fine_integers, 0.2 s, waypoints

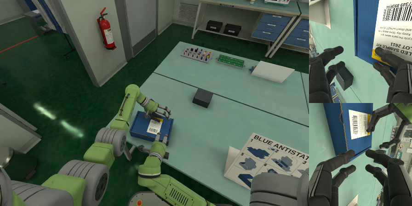R 396 -41 973, 78 -23 -59, 56 -17 81, 21, tips 19 -19 147, 18 18 146, -18 18 147, -18 -18 146. L 555 -56 943, -19 -69 -70, 20 67 -72, 63, tips 19 37 146, 18 -43 147, -18 -42 147, -18 37 146. Base. Head 0 52. Camera 103 -1 1658, 62 0 -78, 0 -100 0
39589,-4070,97289,18398,13642,6998,2059,1855,-1851,14682,1842,1808,14629,-1842,1811,14656,-1842,-1840,14617,55522,-5606,94306,-3973,-27774,11709,6322,1862,3658,14591,1842,-4264,14656,-1842,-4243,14655,-1842,3679,14620,0,0,0,13,9017

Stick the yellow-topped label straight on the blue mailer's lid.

39731,-4058,97227,18384,13632,6957,2071,1853,-1834,14678,1842,1841,14639,-1842,1850,14682,-1842,-2003,14677,55372,-5336,93373,-3780,-27622,11716,8631,1758,5977,14589,1842,-4302,14657,-1842,-4281,14657,-1842,5993,14524,18,-6,6,32,9016
